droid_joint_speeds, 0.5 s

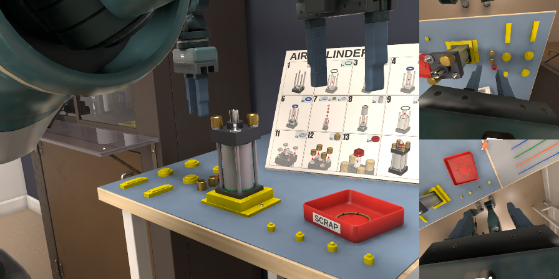R joints 126 62 -112 124 -71 89 -108, 361 -248 251, 1 0 -100, -23 -97 0, 78. L joints 103 36 -104 102 -80 82 48, 456 136 175, 0 0 -100, 28 96 0, 32. Torso joints 412. Base. Camera -113 -530 310, 65 73 -22, 73 -68 -8

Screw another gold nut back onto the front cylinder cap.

[0.00, 0.00, 0.00, 0.00, 0.00, 0.00, 0.00, 0.29, -0.34, -0.03, -0.22, -0.07, -0.33, -0.36, 0.47, 0.71, 0.001, 0.000, 0.000, 0.000]
